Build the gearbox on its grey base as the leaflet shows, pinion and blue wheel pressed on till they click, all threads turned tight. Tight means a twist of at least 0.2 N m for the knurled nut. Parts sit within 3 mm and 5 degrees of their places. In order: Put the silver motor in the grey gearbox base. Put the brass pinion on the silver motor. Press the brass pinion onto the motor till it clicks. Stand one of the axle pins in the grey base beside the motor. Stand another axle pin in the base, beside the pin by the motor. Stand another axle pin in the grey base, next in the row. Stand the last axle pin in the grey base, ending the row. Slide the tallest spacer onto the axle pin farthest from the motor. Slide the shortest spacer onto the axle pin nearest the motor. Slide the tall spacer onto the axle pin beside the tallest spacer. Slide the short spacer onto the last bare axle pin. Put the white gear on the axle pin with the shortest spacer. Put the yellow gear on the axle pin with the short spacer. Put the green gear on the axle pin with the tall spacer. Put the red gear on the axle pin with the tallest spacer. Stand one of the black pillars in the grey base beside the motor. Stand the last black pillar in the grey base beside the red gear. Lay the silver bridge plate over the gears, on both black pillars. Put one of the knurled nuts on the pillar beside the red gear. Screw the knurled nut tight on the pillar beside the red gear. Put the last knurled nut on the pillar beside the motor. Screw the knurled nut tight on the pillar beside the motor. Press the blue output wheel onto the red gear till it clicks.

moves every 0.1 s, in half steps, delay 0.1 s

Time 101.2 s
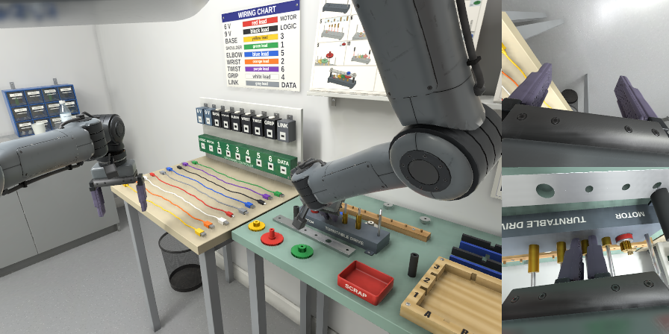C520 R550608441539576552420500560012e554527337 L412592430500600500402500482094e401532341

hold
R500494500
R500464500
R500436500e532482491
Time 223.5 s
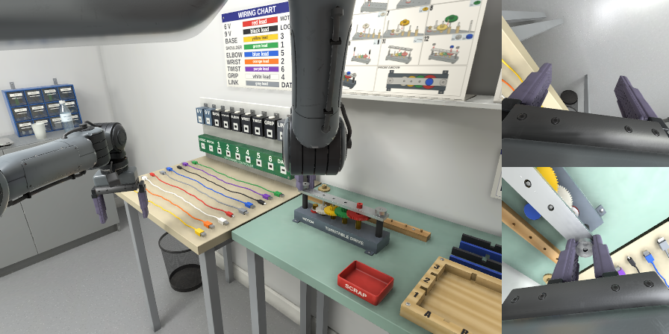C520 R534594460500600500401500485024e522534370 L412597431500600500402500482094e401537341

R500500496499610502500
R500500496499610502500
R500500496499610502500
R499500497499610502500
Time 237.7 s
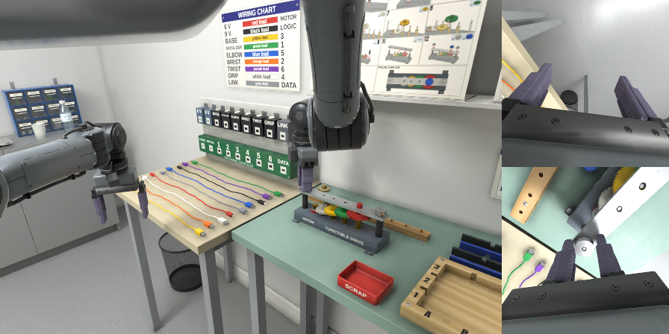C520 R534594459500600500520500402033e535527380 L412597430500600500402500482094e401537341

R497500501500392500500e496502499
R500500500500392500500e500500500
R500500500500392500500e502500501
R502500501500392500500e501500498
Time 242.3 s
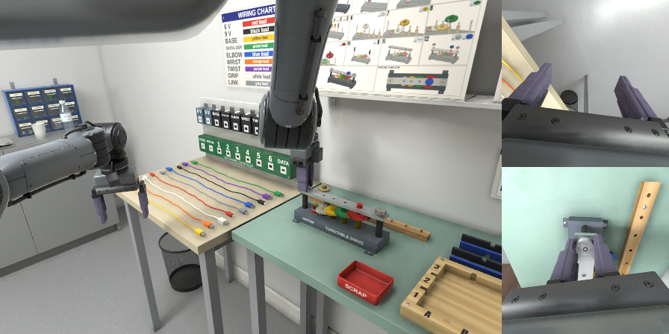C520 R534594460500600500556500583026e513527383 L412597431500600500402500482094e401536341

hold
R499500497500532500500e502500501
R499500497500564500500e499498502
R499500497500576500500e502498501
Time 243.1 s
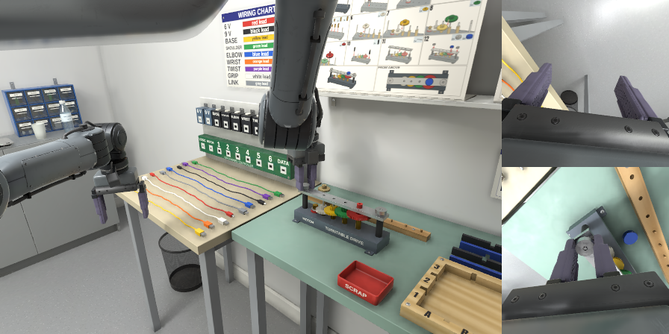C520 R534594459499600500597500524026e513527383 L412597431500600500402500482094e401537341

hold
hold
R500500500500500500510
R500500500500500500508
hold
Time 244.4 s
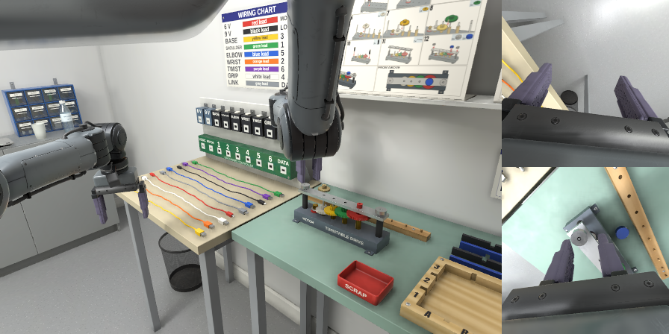C520 R537587459501600503593498536045e522530378 L412597430500600500402500482094e401536341

R526498500514438493500
R527498498512438492500
R527500498508440490500
R527504498504440489500
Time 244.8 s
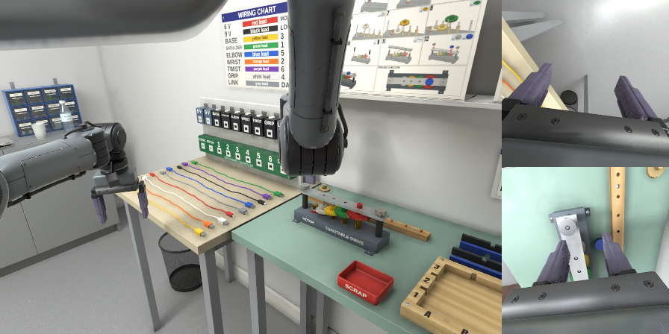C520 R543587459503599513566488574050e521534370 L412597430500600500402500482094e401537341

R525506497502440490500
R525508497499440491500
R525508497497440492500
R526508495497440492500
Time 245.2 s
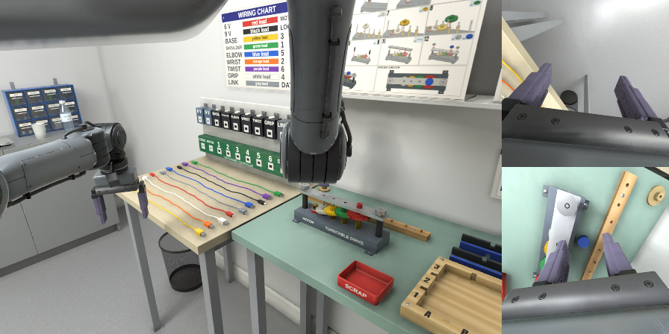C520 R548588458504599515525484596050e521536366 L412597430500600500402500482094e401537341

R526508493492440493500
R524512493489440496500
R526530493486440497500
R526552493486438499500
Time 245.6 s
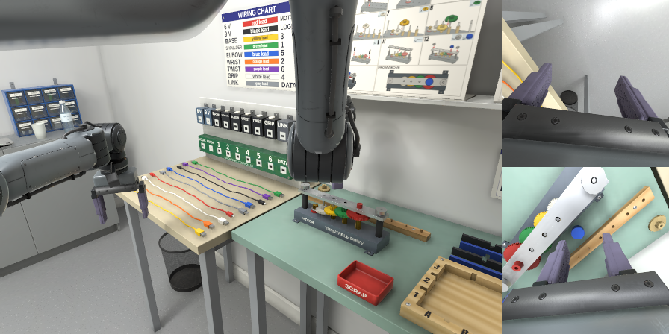C520 R554591457502599510478491597050e524535366 L412597430500600500402500482094e401537341

R524568493487438501500
R524572494488442502500
R517560496494458500500
R512544496498474499500
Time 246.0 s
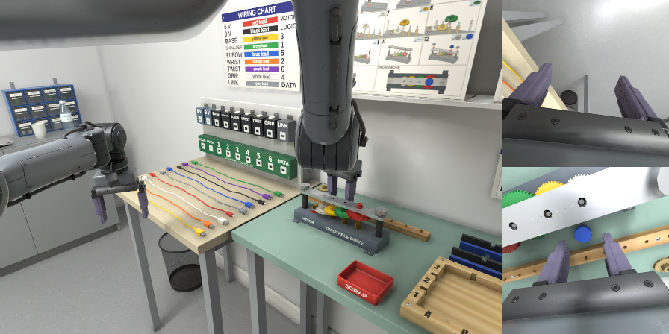C520 R559606455500600500438500578050e528533371 L412597430500600500402500482094e401537341

R505524498500488500500
R500508500
hold
hold
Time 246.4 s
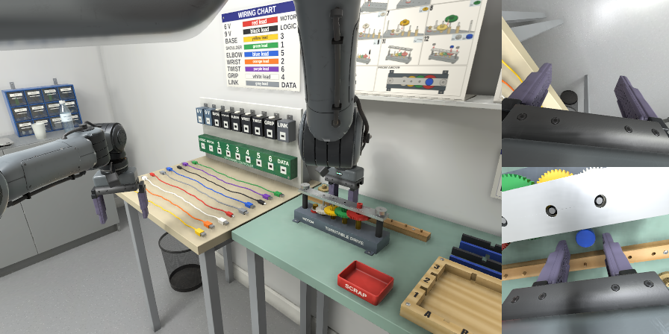C520 R560610455500600500432500573050e530532373 L412597430500600500402500482094e401537341

R500512500500500500500
R500526500
R500528500
R501524498
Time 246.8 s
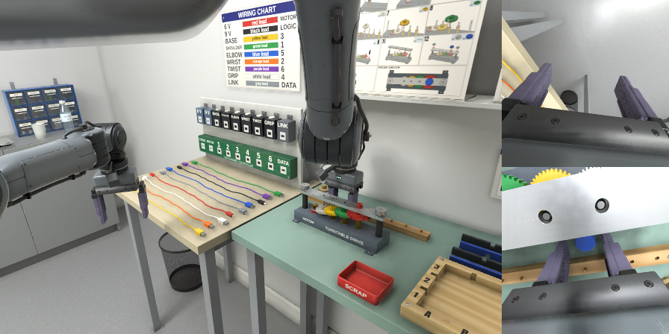C520 R560614455500600500432500573050e530532374 L412597430500600500402500482094e401537341

R500516500
R500510500
hold
hold
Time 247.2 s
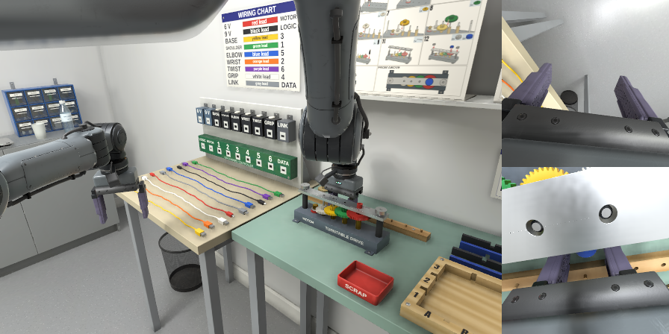C520 R560617455500600500432500573050e531531375 L412597430500600500402500482094e401537341

R500500500500500500460
R500500500500500500460
R500500500500500500460
R500500500
hold
R500500500500500500464
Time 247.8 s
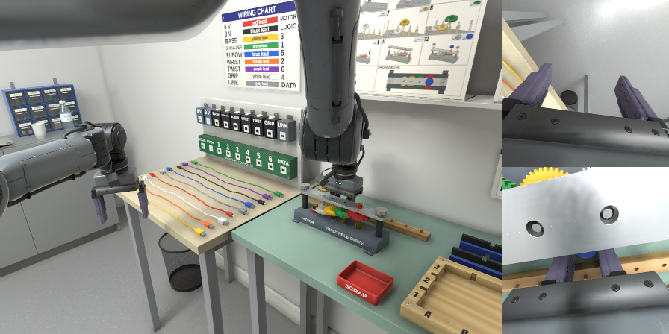C520 R560617455500600500432500573031e531531375 L412597430500600500402500482094e401537341

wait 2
R500498500
R500488500
R499476497500498500500
R501450487500494500500
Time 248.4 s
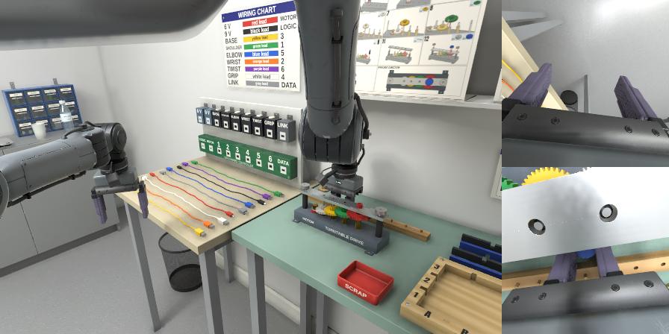C520 R560616455500600500432500573031e530531375 L412597430500600500402500482094e401537341

R503428475500492500500
R504424469500490500500
R504428467499488502500
R505432461499486502500
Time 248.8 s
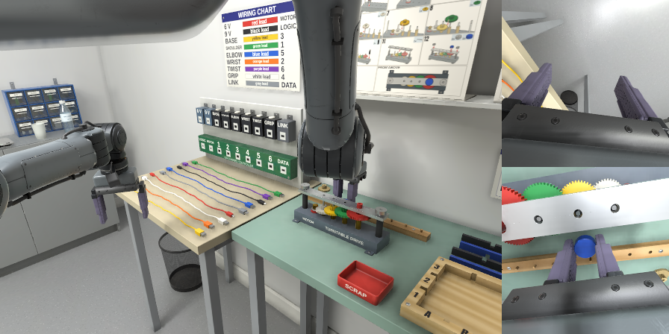C520 R561602450500600501427500569031e529535366 L412597430500600500402500482094e401537341

R507438451498482499500
R508456436498476499500
R510474426499472502500
R508490430499474502500
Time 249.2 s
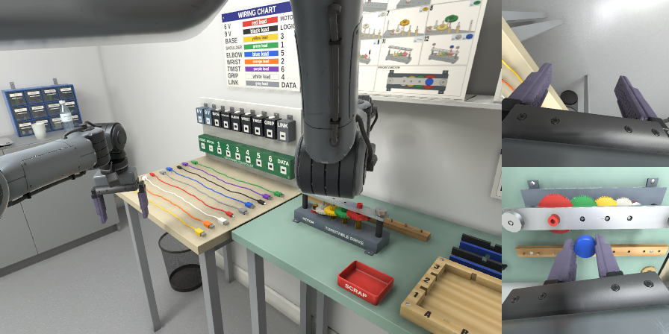C520 R562589440500600501418500558031e526538356 L412597431500600500402500482094e401537341

R507500445498480499500
R505502472498488499500
R504500491
hold
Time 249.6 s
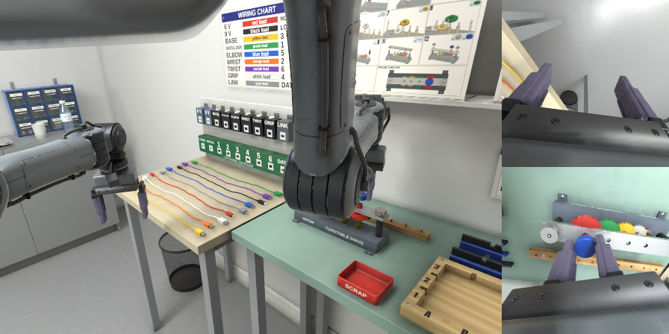C520 R563588428500600500410500545031e522540348 L412597430500600500402500482094e401537341

hold
R498506499511500494500
R496512499524500488500
R496514494529500486500
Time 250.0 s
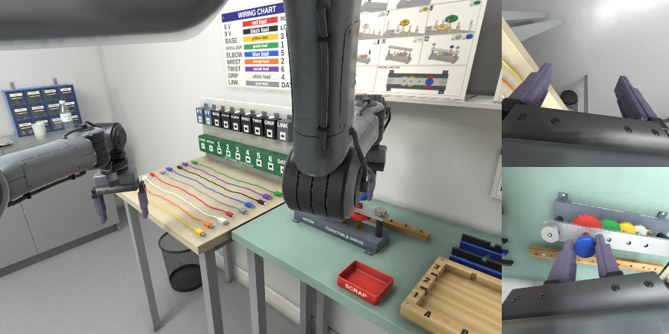C520 R564588428502600503410500544031e521540346 L412597431500600500402500482094e401537341

R498512495529500486500
R501508498529500488500
R498508499524500488500e496494445
R498508499514500493500e507496462
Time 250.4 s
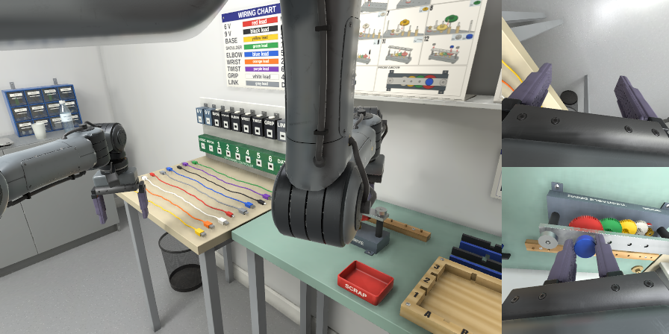C520 R563591427513596527411500545031e517540329 L412597430500600500402500482094e401536341

R501506498505500498500
R502504505
R501502509
R503502508
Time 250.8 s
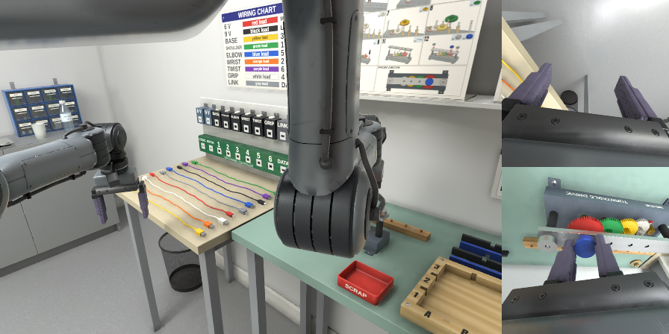C520 R563592427515594531411500545031e518540328 L412597430500600500402500482094e401536341

R504502506497500501500
R502502505486500507500
R501500503473500513500
R501498503465500516500
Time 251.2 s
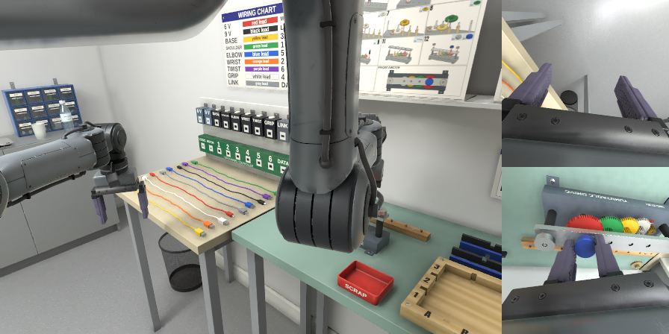C520 R563593428513596527410500545031e518540332 L412597430500600500402500482094e401537341

R500500500465500516500
R501500498473500513500
R499502497484500509500
R499502497492500503500
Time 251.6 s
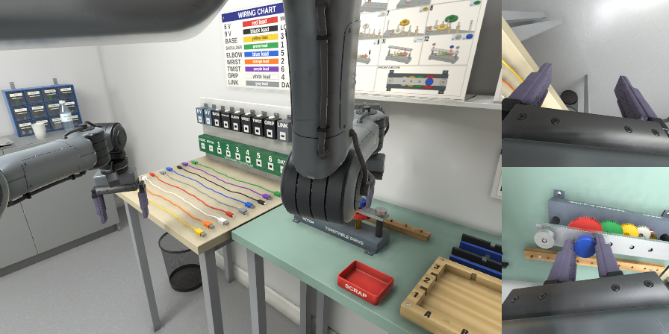C520 R563593429501600504410500545031e521540346 L412597431500600500402500482094e401537341

hold
hold
R499504497
R499510497
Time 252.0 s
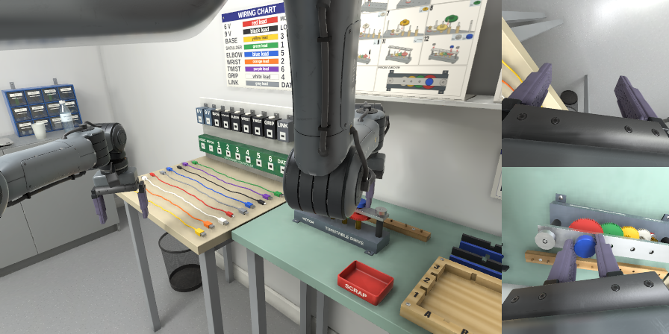C520 R563593428500600500410500545031e522540348 L412597430500600500402500482094e401536341

R498514495
R498514495
R497520492
R496524490
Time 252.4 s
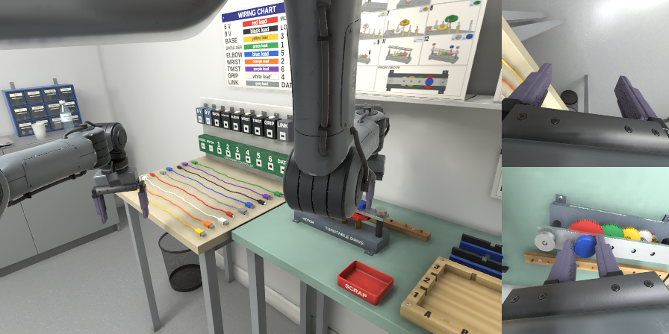C520 R563594428500600501410500545031e522540347 L412597431500600500402500482094e401536341

R494524489
hold
R495520491
hold
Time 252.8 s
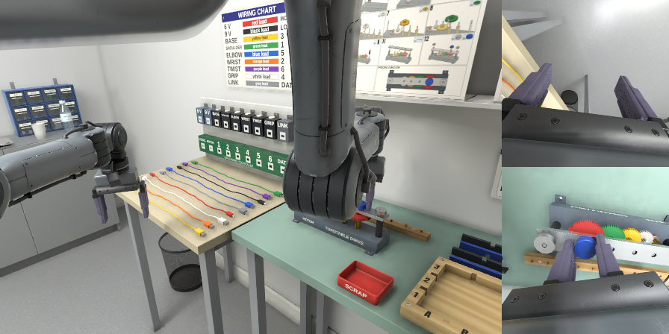C520 R563595428500600501411500545031e522540346 L412597431500600500402500482094e401536341

hold
R496512494
R499508497
R500502500
R499498502
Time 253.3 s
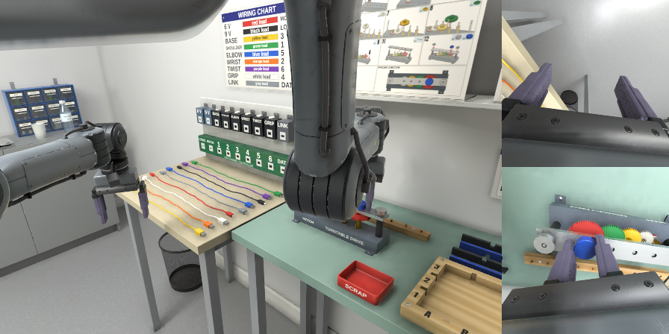C520 R563595428500600501411500545031e522540347 L412597431500600500402500482094e401537341

R499494502
R500490500
hold
hold
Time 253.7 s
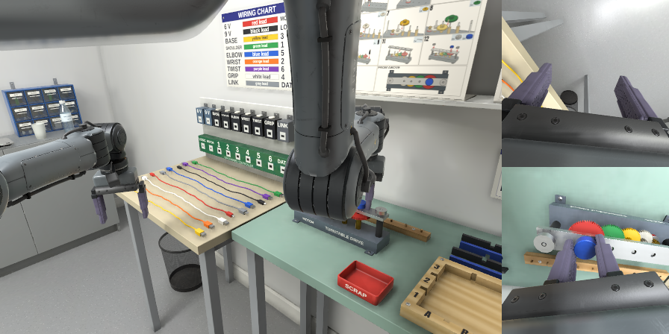C520 R563594428500600500411500545031e522540347 L412597430500600500402500482094e401537341

hold
R501498503
R501502503
R500504500
R501504498500500500510
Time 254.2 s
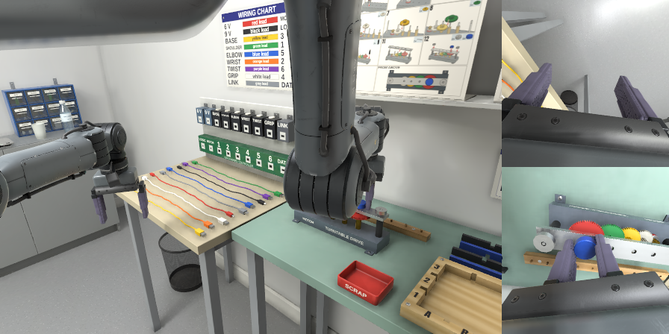C520 R563595428500600500410500545031e522540348 L412597430500600500402500482094e401536341

hold
R500500500
hold
hold
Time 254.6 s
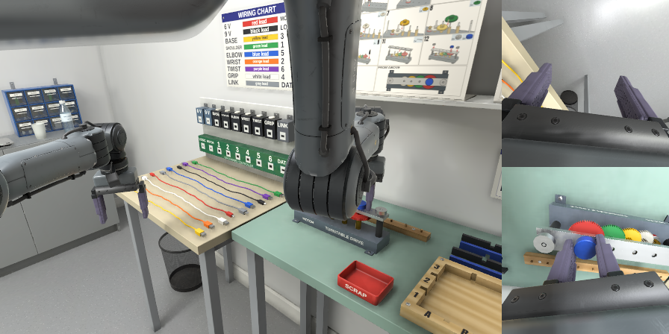C520 R563595428500600500410500545041e522540347 L412597430500600500402500482094e401536341

hold
R500498500
R500480500
R499458497503500499540
R490446483510500496540
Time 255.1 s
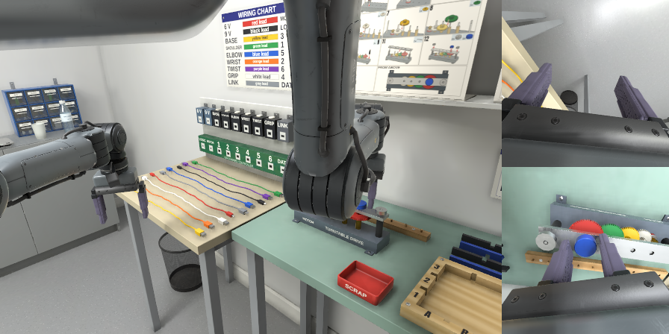C520 R563592428500600501410500545041e522540347 L412597430500600500402500482094e401536341

R482444463518500492540
R478448453522500489540
R479454455524500488529
R482468463522500489500
